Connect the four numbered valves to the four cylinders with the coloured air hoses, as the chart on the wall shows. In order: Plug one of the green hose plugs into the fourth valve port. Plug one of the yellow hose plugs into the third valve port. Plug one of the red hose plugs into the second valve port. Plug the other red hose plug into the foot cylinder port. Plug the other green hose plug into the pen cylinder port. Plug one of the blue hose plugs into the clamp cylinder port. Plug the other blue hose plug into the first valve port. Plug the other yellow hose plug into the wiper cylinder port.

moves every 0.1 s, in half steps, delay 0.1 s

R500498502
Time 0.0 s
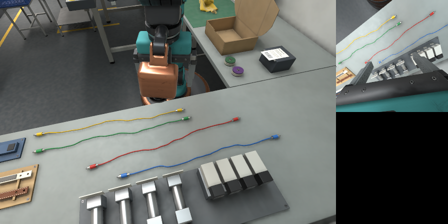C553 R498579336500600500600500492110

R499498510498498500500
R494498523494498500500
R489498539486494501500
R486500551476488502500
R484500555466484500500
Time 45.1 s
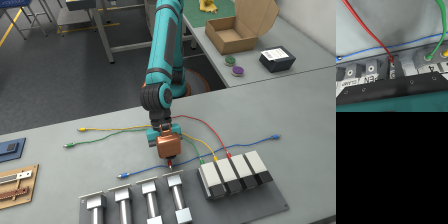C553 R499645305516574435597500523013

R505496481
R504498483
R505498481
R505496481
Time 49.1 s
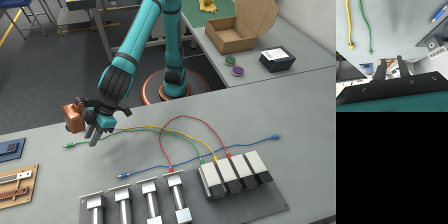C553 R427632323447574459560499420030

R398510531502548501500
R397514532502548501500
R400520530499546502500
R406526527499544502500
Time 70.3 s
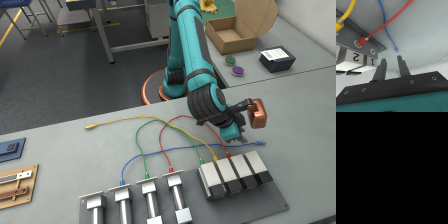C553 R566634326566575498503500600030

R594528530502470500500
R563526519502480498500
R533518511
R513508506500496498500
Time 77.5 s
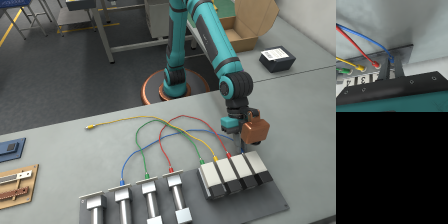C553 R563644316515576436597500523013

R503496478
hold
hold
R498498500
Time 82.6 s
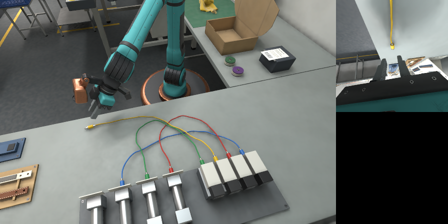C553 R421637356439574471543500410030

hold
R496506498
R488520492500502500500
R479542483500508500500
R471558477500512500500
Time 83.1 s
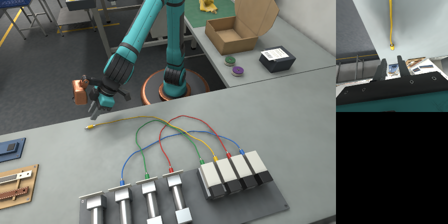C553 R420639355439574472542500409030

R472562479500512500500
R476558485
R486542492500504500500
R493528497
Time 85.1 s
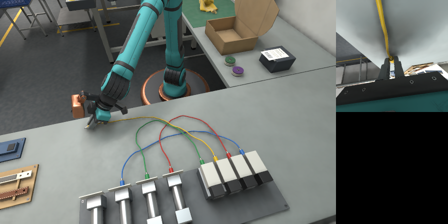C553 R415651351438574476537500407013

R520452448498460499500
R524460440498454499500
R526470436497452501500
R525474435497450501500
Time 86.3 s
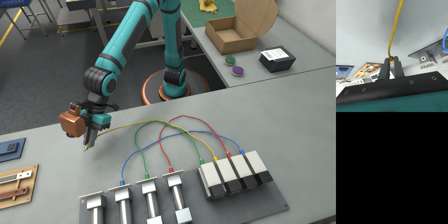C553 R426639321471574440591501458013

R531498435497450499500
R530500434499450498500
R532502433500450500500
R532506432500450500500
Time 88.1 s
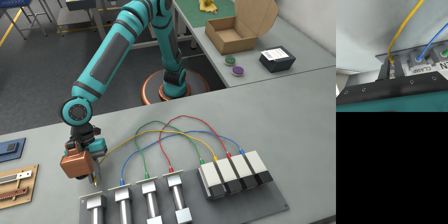C553 R438644293516574435597500523013

R506498483
R506498483
R506498483
R507498481
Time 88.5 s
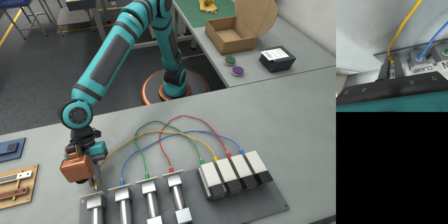C553 R439644290516574435597500523013

R507496481
R507494481
R507496481
R507496479
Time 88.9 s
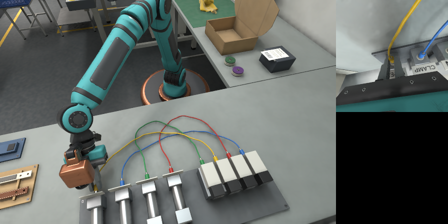C553 R440644287516574435597500523013

R507498479
R507498481
R506498485
R502498500
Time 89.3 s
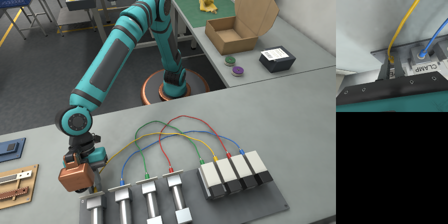C553 R440644284516575436597500524013

R501498506
R500498508
hold
hold
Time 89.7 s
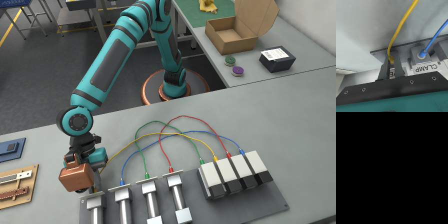C553 R440644285516574435597500523013

R503496505500500500517
hold
R501496502
R501496502
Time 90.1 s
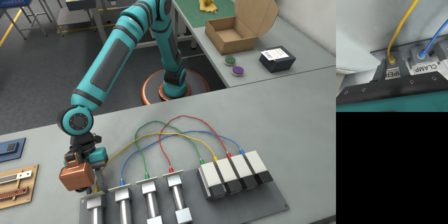C553 R440644285516574434597500523030

R501486506
R500468516500500500510
R506442536501500502500
R513422559
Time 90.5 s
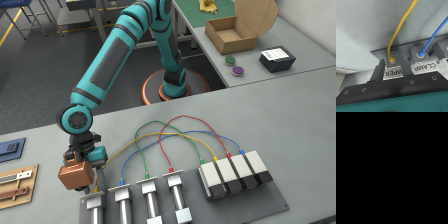C553 R440643286516574434597500523040

R528414581504500501500
R539418598506500501500
R549426606508500502500
R554432611508500502500
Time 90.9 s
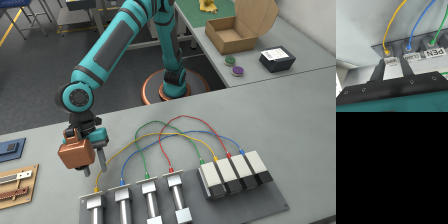C553 R443630297515575436597500523040

R558436612508500502500
R558436612
R556438610506500501500
R552440603
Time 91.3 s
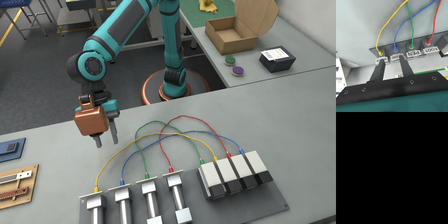C553 R452619315514577438597500523040

R541450579
R528462556
R516478530
hold
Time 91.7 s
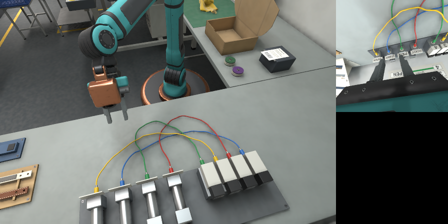C553 R459611330514579440597501523040

hold
hold
hold
hold
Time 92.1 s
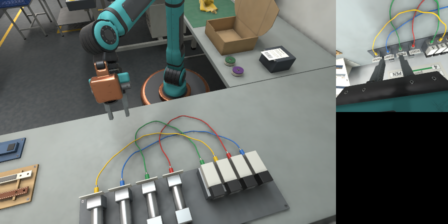C553 R460610331514579440597500523040

hold
hold
hold
hold
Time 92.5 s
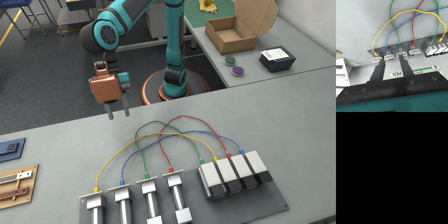C553 R460609331514579440597500523040

hold
hold
hold
hold
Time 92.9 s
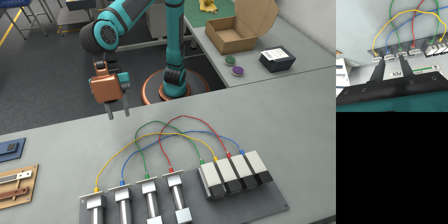C553 R460609331514579440597500523040

done
